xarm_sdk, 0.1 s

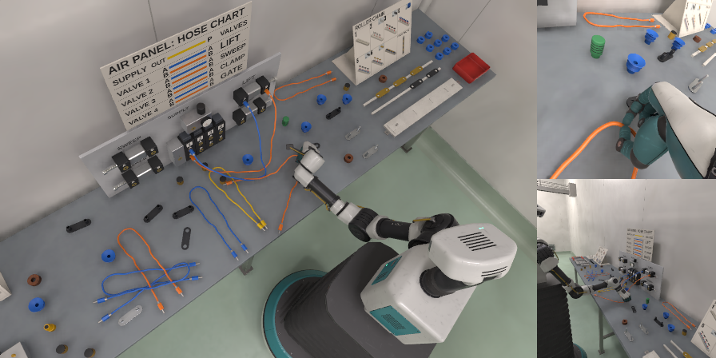R 570 -336 893, 23 8 -97, 33 -95 0, 0, tips 18 34 107, 19 50 109, 7 45 62, -10 42 56, -22 42 51. Base. Camera 263 446 2301, 21 -39 -90, -74 -66 11
arm.set_servo_cartesian([569.7, -336.5, 893.0, -180.0, -13.9, 19.0])
arm.set_gripper_position(0)
arm.move_thumb(17.6, 34.3, 106.8)
arm.move_index(19.1, 50.2, 108.7)
arm.move_middle(6.9, 44.7, 62.4)
arm.move_ring(-10.0, 42.4, 55.8)
arm.move_little(-21.8, 41.7, 50.9)
base.move(0.0, 0.0, 0.0)

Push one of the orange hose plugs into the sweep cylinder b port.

arm.set_servo_cartesian([567.0, -340.9, 899.0, -180.0, -13.9, 19.0])
arm.set_gripper_position(2)
arm.move_thumb(18.7, 40.5, 103.5)
arm.move_index(21.4, 42.0, 103.2)
arm.move_middle(6.8, 44.7, 62.7)
arm.move_ring(-10.0, 42.7, 55.6)
arm.move_little(-21.4, 41.7, 50.8)
base.move(0.1, 0.1, 0.0)
